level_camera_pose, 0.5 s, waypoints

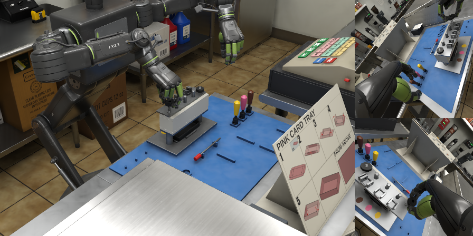R -22 717 1198, 0 100 0, 88 -1 -47, 22, tips 15 29 124, 24 65 125, 6 66 125, -10 43 56, -22 42 51. L 187 688 1469, 0 100 -1, -29 0 96, 37, tips 15 -21 124, 24 -72 126, 6 -73 126, -10 -40 66, -22 -39 60. Base. Camera 908, 0 55 84, 100 0 0
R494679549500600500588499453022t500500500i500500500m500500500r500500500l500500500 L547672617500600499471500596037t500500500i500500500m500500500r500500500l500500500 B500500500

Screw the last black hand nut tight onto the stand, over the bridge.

R494681550500600500589500453007t501513496i499493498m500492497r500499500l501500500 L547672617500600500471500596037r500500499
